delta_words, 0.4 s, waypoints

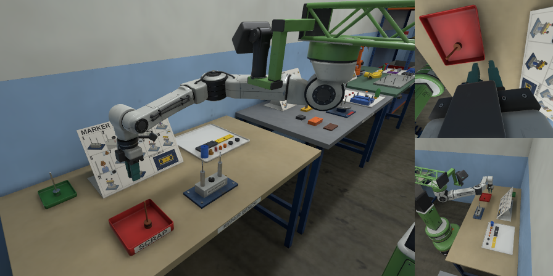R -266 515 722, 0 100 0, -68 0 73, 22. Base. Camera 1484, 0 45 89, 100 0 0

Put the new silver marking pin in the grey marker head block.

R left 21 down 11 away 33 tipaway 0 B500500500
